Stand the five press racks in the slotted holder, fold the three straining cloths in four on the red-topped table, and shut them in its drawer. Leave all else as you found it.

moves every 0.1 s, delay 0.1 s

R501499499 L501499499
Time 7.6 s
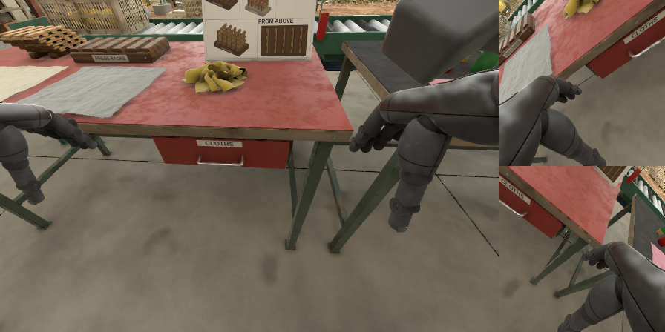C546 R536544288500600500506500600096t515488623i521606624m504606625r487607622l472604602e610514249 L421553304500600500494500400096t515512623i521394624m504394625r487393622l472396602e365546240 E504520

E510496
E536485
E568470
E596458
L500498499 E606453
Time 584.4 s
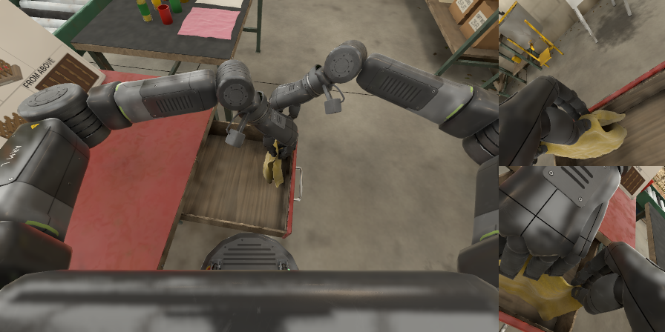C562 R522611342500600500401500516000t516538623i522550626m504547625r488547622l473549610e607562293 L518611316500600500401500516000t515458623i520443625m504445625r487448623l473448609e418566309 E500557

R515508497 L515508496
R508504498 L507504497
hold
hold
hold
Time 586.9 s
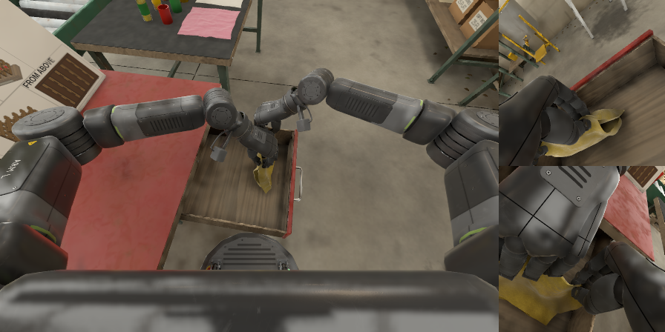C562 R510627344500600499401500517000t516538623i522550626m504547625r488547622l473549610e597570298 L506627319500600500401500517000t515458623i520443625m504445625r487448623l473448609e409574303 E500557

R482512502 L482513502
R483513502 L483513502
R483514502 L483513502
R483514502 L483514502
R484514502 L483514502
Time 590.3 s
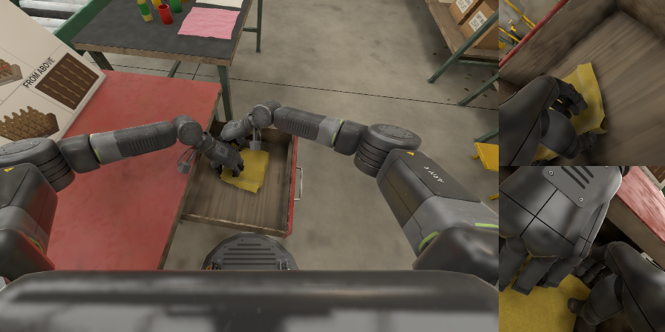C562 R483652349496600501402495517037t515520624i521574625m504570625r487573622l472573610e570585303 L479652323495600501402495517039t515481624i521426625m504427625r487427621l472428609e395581291 E500557

Li500501500
Li500501500
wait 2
R501494499 L500494499
R501488499 L500488498500500499500
R501481499 L501481498
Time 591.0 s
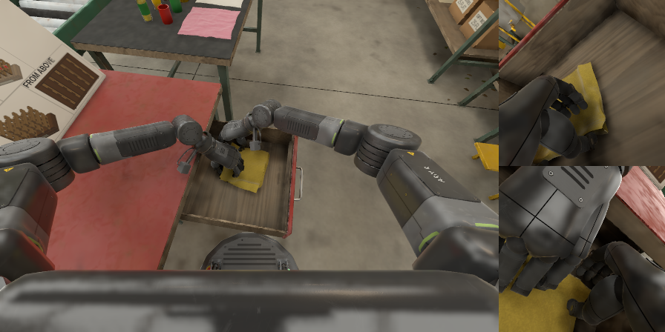C562 R483652349496600501402495517038t515520624i521573626m504573626r488574621l473575609e570585303 L479652323495600500402495517038t515480624i521427625m504427625r487426621l472424609e395580291 E500557

R501478498499500500500 L501478498500500499500
R502475499499500499500 L502476499500500498500
R502474499 L502475499
R502475499500500499500e504484506 L501475499500500499500
R502476499500500498500 L502475499500500499500
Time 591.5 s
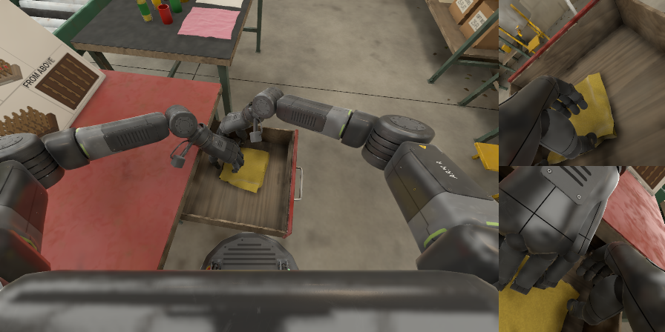C562 R483641349496600500401496517038t515520624i521573626m504573626r488574621l473575609e573580305 L479641323497600501401497517038t515480624i521427625m504427625r487426621l472424609e392576291 E500557

R503475499 L503475499500500498500
R503476498499500499500 L503477498
R503480499499500499500 L502480499500500499500
R502485499 L502485499e498492502
R501491499 L502492499
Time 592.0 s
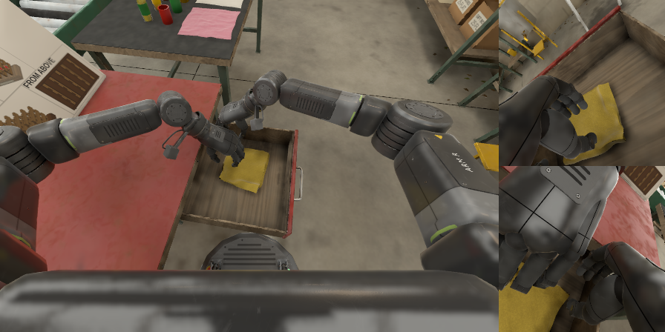C562 R484630349499600499401499517038t515520624i521573626m504573626r488574621l473575609e575573307 L480630323500600501401500517038t515480624i521427625m504427625r487426621l472424609e390572291 E500557

R501496499
L501499499
hold
hold
R502490498t500504501i500496500m500496500r500496500l500496500 L501489498t500496500i500504500m500504500r500504500l500504500
R503479498t500509499i500495499m500497499 L503478498t500490499m500503500
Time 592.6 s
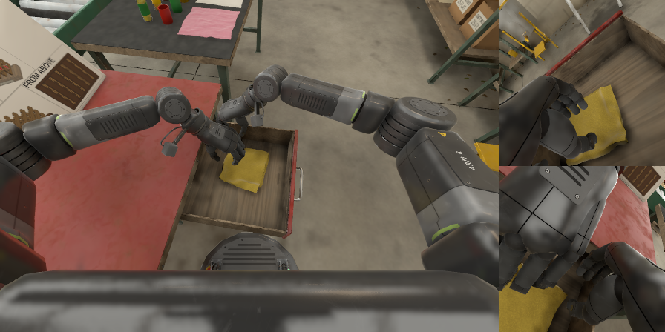C562 R485628348499600499401499517038t515520624i521573626m504573626r488574621l473575609e576572308 L480628323500600501401500517038t515480624i521427625m504427625r487426621l472424609e390571292 E500557

R503467496t500501501i500498500r500499500l500498500 L504467496t500499500i500501500m500501500r500501500l500502500
R503462493500499500500t500504499i500497499m500498499r500499500l500499500 L505463493500499500500t500496500i500502500m500501500r500501500l500501500
R501464488500496499500t501513497i500492499m500495499e505480503 L504465488500496500500t501484496i499510498m500506499
R498470482501493499500t500504499i500498500m500500501e503483503 L502470482499493500500t500497500i500502500m500501500
R494476473501490500500t500496501i500502501m500501501e502487502 L500475472499491500500t500505501i500498500
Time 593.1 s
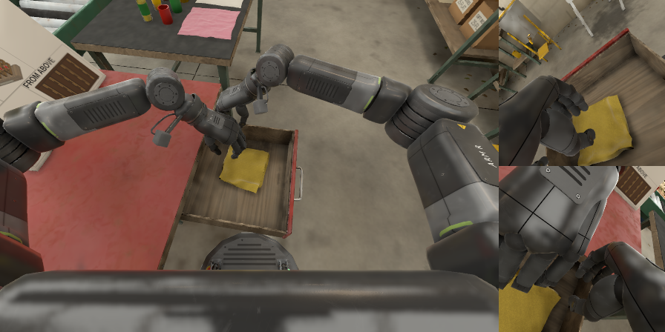C562 R486613346500600499401500515025t515528624i521567625m504569625r488570621l473572609e579565309 L482613320500600501401500515024t515471623i521432625m504431625r487430621l472428609e389565293 E500557

R491480465500489500500 L498480464499490499500i500495501
R491485465500491499500 L498485464500490499500
R492491472500493499500 L498492471500493500500e489492490
R496496484 L499496484500496500500
L500498494
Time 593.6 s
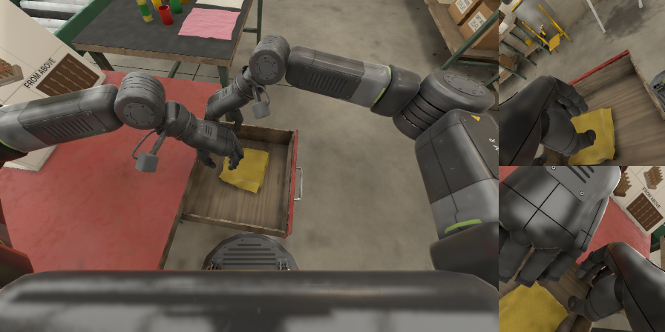C562 R482604332501600501400501499030t515524624i521569626m504569625r488570621l473572609e579561310 L481604305501600500400501499030t515475624i521431625m504430625r487430621l472428609e382560287 E500557

hold
hold
L501499499
B500500502
R500499499 B499501507
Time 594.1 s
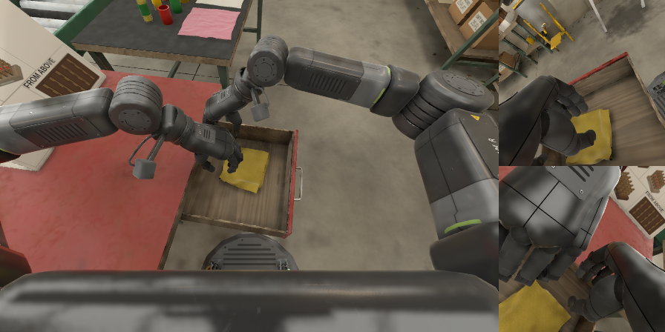C562 R481604330501600500400501498030t515524624i521569626m504569625r488570621l473572609e579561310 L481604304501600500400501498030t515476624i521431625m504430625r487430621l472428609e381559286 E500557

B498502514
B496503521
B495504529
B494505536
B493506543
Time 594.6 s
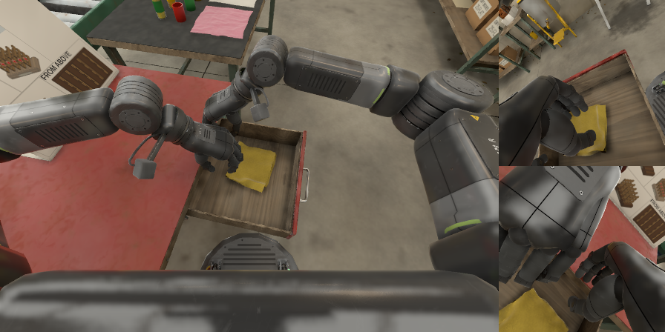C562 R481604330501600500400501498030t515524624i521569626m504569625r488570621l473572609e579561309 L481604303501600500400501498030t515476624i521431625m504430625r487430621l472428609e381559286 E500557

B492507548
B491508555
B490508561
B489509566
B488509569
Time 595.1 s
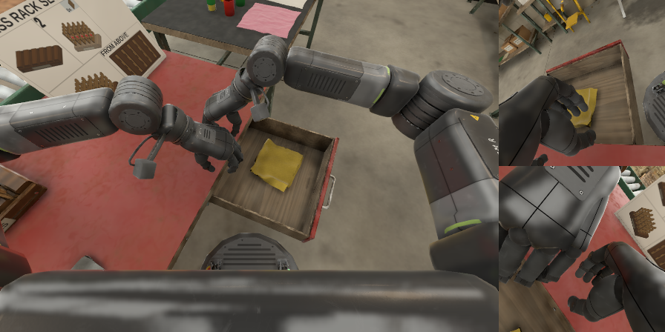C562 R481604330501600500400501498030t515524624i521569626m504569625r488570621l473572609e579561309 L481604304501600500400501498030t515476624i521431625m504430625r487430621l472428609e381559286 E500557

B487510574
B487510576
B487510580
B486510581
B486511583
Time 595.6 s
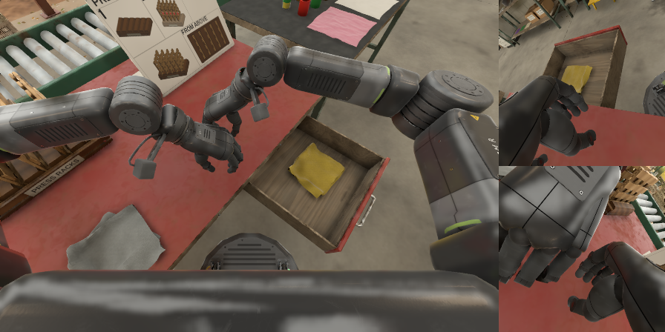C562 R481604330501600500400501498030t515524624i521569626m504569625r488570621l473572609e579561310 L481604304501600500400501498030t515476624i521431625m504430625r487430621l472428609e381559286 E500557

B486511584
B486511583
B486511582
B486511582
B487511579
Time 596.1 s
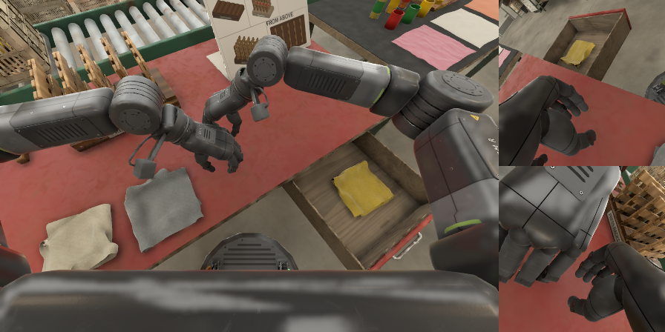C562 R481604330501600500400501498030t515524624i521569626m504569625r488570621l473572609e579561310 L481604304501600500400501498030t515476624i521431625m504430625r487430621l472428609e381559286 E500557

B487510577
B488509572
B488509569
B489509564
B490508560
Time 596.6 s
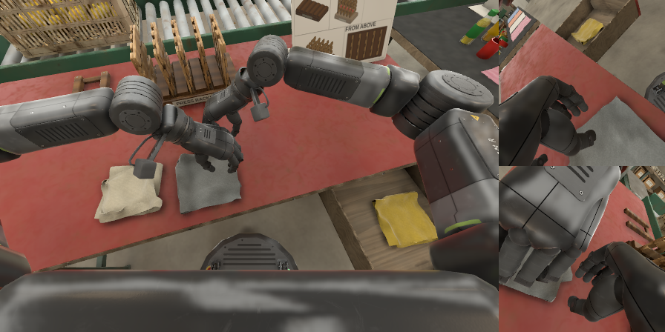C562 R481604330501600500400501498030t515524624i521569626m504569625r488570621l473572609e579561310 L481604304501600500400501498030t515476624i521431625m504430625r487430621l472428609e381559287 E500557

B491508555
B492507550
B493506542
B494505535
B495504528
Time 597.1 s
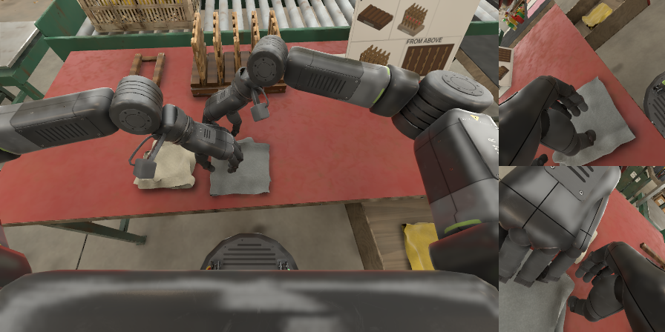C562 R481604330501600500400501498030t515524624i521569626m504569625r488570621l473572609e579561310 L481604304501600500400501498030t515476624i521431625m504430625r487430621l472428609e382559287 E500557

B497503522
B498502514
B499501507
hold
hold
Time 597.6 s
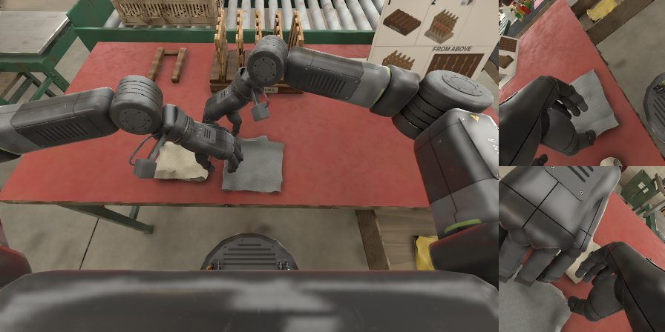C562 R481604330501600500400501498030t515524624i521569626m504569625r488570621l473572609e579561310 L481604304501600500400501498030t515476624i521431625m504430625r487430621l472428609e382559287 E500557

R502503499i500501500l500501500 L501503499
R503508498t500494500i500506500m500506500r500506500l500506500 L502508499
R505514498i500506500 L503515499
R507518498 L504518499
R508520498500501501500 L504520498500501501500
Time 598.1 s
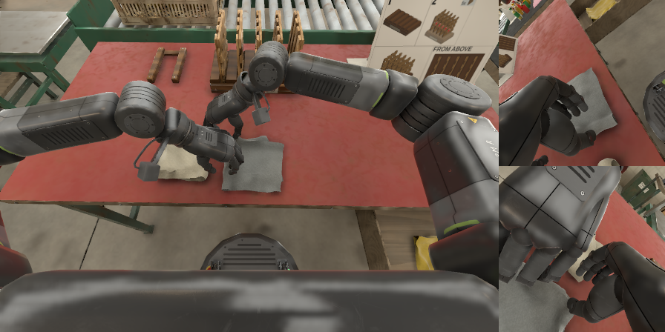C562 R482608330501600500400501498038t515520624i521573626m504574626r488574621l473576609e580562309 L481608304501600500400501498030t515476624i521431625m504430625r487430621l472428609e382561287 E500557

R507520498 L503520498
R506515499 L503516498
R504511499 L502512499
R502505499
L501501499
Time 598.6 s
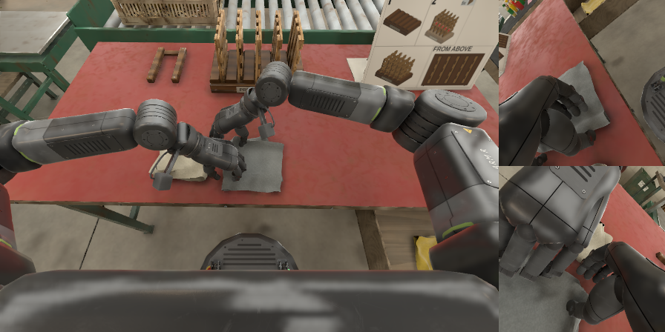C562 R485617330500600500400500499042t515519624i521575626m504575626r488576621l473578609e582568307 L482617303500600500400500499030t515476624i521431625m504430625r487430621l472428609e383566287 E500557

R501499499 L501499499
hold
hold
R499504500 L500504498
R497509500 L500509497
R497508499 L501507497
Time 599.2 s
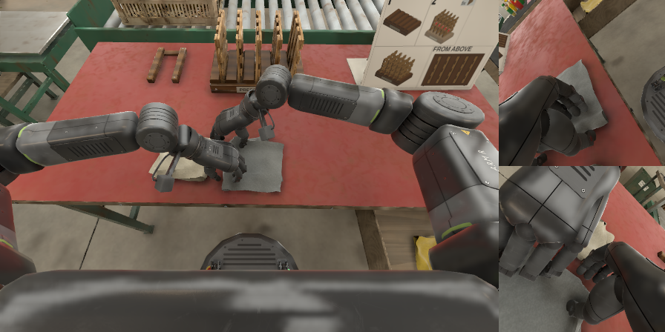C562 R485619330500600500400500499042t515519624i521575626m504575626r488576621l473578609e582568307 L482619303500600500400500499030t515476624i521431625m504430625r487430621l472428609e383567287 E500557

L501502498
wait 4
L500499500
hold
hold
hold
L500500499
R501501499 L500501499
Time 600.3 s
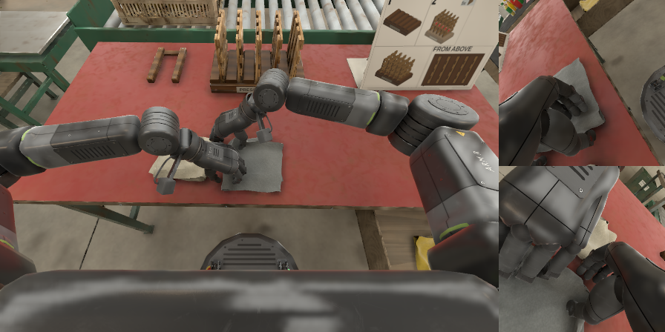C562 R484620330500600500400500499042t515518624i521575626m504575626r488576621l473578609e581570307 L482620303500600500400500499030t515476624i521431625m504430625r487430621l472428609e383568286 E500557

R501502499 L501502499
R501503499 L501502499
R501502500 L501502499
R500502500 L500502499
R500502499 L500503499
